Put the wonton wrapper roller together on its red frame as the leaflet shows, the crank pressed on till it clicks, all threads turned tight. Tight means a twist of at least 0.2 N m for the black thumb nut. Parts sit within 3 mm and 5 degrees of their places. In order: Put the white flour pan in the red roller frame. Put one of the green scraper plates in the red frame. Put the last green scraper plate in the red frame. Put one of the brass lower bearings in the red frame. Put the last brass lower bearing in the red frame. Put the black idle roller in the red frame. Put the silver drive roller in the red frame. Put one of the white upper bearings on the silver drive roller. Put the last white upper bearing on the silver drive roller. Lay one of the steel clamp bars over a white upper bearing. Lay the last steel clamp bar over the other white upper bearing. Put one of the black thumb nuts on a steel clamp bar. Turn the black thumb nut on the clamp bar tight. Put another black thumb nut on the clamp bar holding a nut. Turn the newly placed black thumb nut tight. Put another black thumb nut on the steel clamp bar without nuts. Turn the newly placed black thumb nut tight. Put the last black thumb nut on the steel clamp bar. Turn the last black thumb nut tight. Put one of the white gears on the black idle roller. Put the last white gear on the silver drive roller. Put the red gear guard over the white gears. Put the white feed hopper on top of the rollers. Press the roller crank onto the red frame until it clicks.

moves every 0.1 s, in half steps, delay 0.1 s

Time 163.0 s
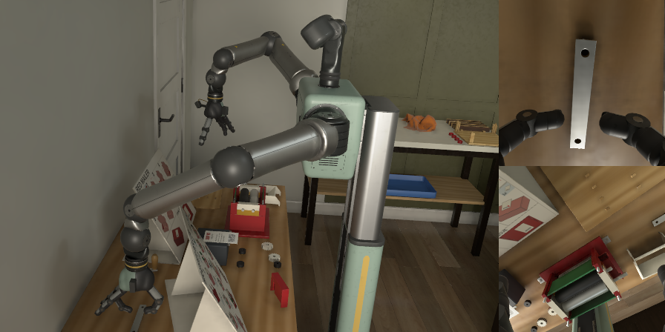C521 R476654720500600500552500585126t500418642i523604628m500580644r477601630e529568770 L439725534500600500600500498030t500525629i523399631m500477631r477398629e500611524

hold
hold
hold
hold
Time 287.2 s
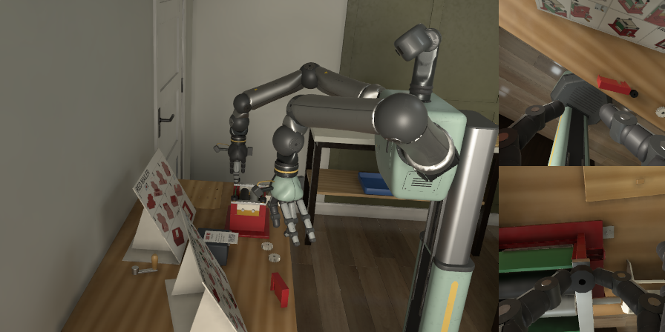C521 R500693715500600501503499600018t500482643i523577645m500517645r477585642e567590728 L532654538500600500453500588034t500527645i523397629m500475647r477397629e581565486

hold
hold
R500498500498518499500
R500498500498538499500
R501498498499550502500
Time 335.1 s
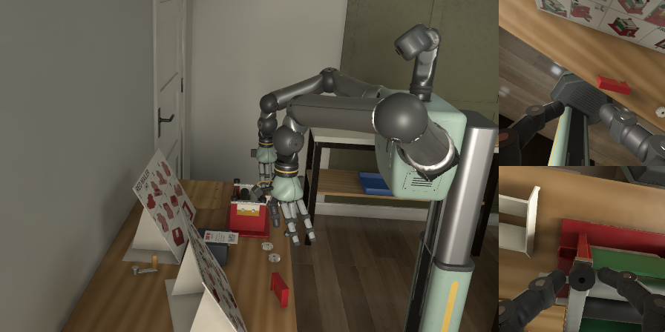C521 R527694714500600500519500402030t500475645i523600631m500523647r477596635e589597746 L532654538500600500453500588034t500527645i523397629m500475647r477397629e581565486

R502498499500512500500t500510500m500490500
R502500499500512500500t500504499m500494498r500503497
R502500499500522500500t500515494i500501499m500477489r500499500
R502500499500532500500t500528485i500498502m500459474r500497503
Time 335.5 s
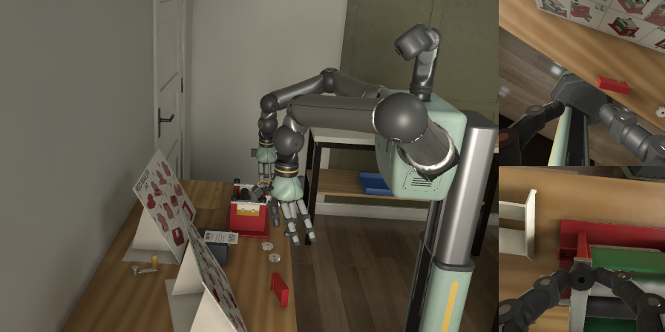C521 R527694714500600500509500400021t500479645i523599632m500518647r477600631e589597746 L532654538500600500453500588034t500527645i523397629m500475647r477397629e581565486

R502498501500536500500t500535478i500495504m500452463r500495504
R502498499500536500500t500534479i500494505m500453464r500495504
R502496499502536501500t500535479i500494505m500451463r500494504
R502496499502536501500t500534480i500495504m500451464r500495504
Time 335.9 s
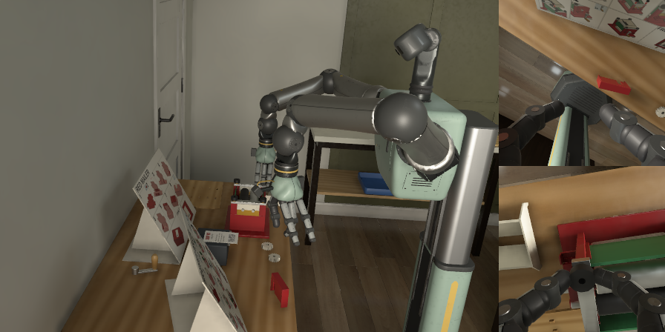C521 R527695714500600500480500402018t500482644i523593637m500517645r477593637e589598746 L532654538500600500453500588034t500527645i523397629m500475647r477397629e581565486

R502496499500524500500r500496503
Ri500497502r500495503
Rr500498501
hold
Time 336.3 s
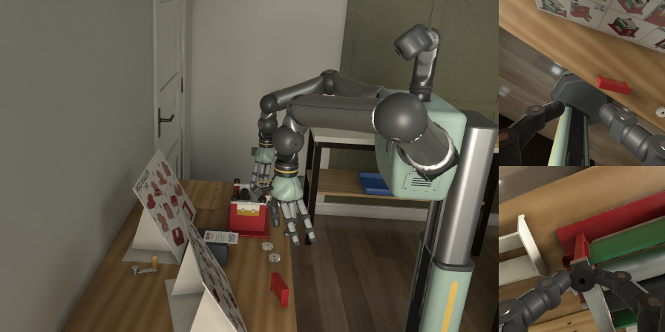C521 R527695714500600500470500405018t500482644i523588641m500517645r477588641e589599746 L532654538500600500453500588034t500527645i523397629m500475647r477397629e581565486

Rr500498501
Rr500496502
hold
R502494499r500496502
Rr500496502
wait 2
R502494499500516500500r500497501e493492496
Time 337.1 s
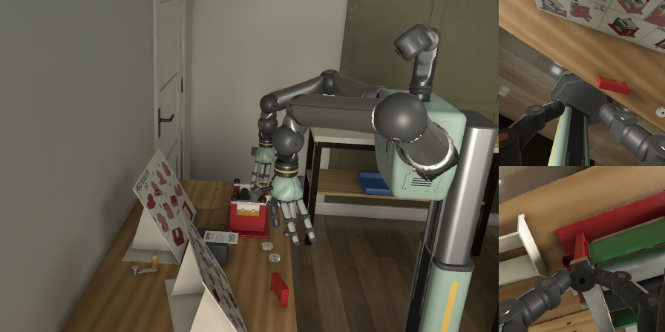C521 R527695714500600500470500405018t500482644i523587641m500517645r477581644e589599746 L532654538500600500453500588034t500527645i523397629m500475647r477397629e581565486

R502494499500532500500
R502496499502536501500
R502494499502534501500
R498494499502522501500
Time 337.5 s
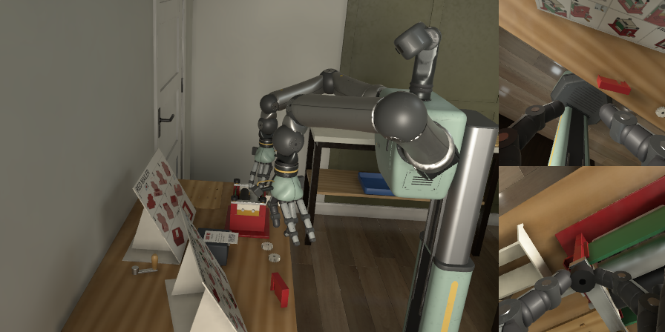C521 R528694714500600500448500414017t500482643i523587641m500517646r477578645e589598746 L532654538500600500453500588034t500527645i523397629m500475647r477397629e581565486

R498496501
hold
hold
R497494503499516502500
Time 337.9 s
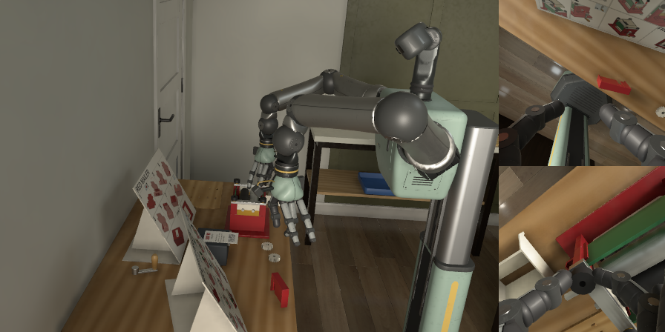C521 R528694714500600500446500416017t500482643i523587641m500517645r477578645e589598746 L532654538500600500453500588034t500527645i523397629m500475647r477397629e581565486

R497496503499530502500
R497496503502536501500
R497496503502536501500
R497496503502536501500
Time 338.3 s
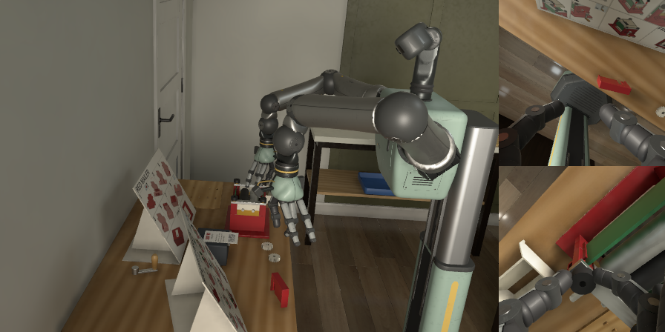C521 R528694713500600500429500430017t500482643i523587641m500517645r477578645e589599746 L532654538500600500453500588034t500527645i523397629m500475647r477397629e581565486

R497496503499534502500
R496496505499522502500
hold
hold
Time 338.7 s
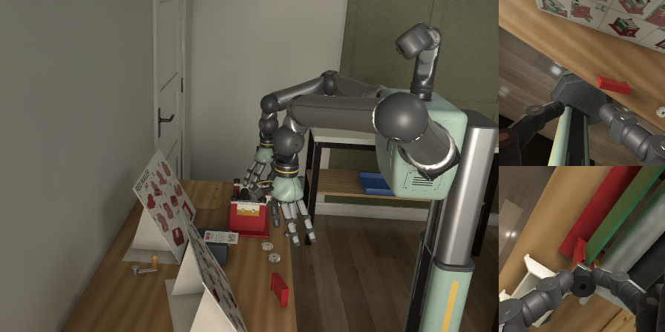C521 R528694712500600499419500442014t500483643i523587641m500515645r477578645e589600746 L532654537500600500453500588034t500527645i523397629m500475647r477397629e581565486

hold
R501500502500500500500
hold
hold
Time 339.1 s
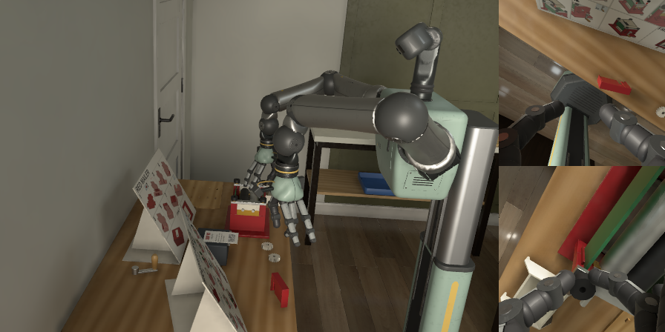C521 R529695712501600499418500442009t500485642i523587641m500512644r477578645e589600746 L532654537500600500453500588034t500527645i523397629m500475647r477397629e581565486

hold
Rt500525485m500465472r500499500
Rt500525485m500467474
Rm500468474
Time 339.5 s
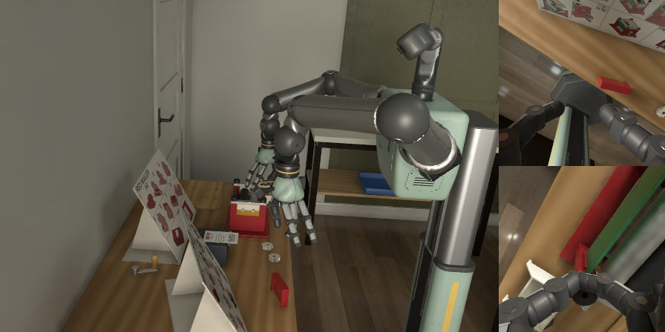C521 R530695711501600499419500442000t500492640i523587641m500500640r477577645e589600746 L532654537500600500453500588034t500527645i523397629m500475647r477397629e581565486

Rt500525484
Rt500519488i500504497m500475481r500504498
Rt500501498m500498498r500515493
Rt500482503i500511492m500523506r500523486
Rt500478503m500531507r500516489
